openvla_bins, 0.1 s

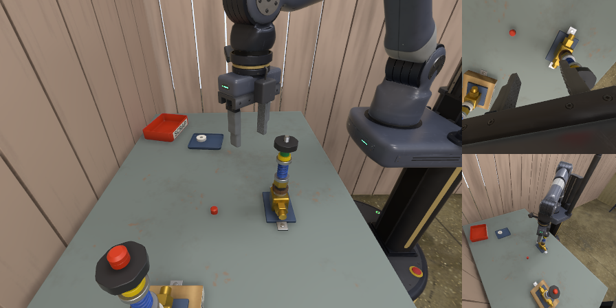R 37 -41 459, 2 83 56, 76 -38 53, 62. Base. Camera 444, -3 -83 -56

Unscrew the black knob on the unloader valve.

138 122 125 130 162 151 143 128 128 128
